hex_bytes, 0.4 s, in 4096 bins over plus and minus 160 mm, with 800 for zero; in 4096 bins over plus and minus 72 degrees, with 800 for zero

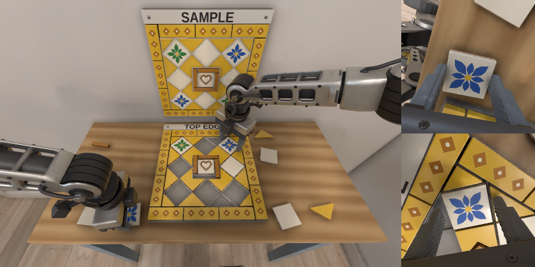R 101 463 367, 0 100 0, 70 0 -71, 62. L -187 476 140, 0 100 0, -15 0 99, 54. Base. Head -1 49. Camera 502, 0 75 66, 100 0 0

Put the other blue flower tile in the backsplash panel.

B0B90171B802801A077015238D96917FD7F963599F800800800800800
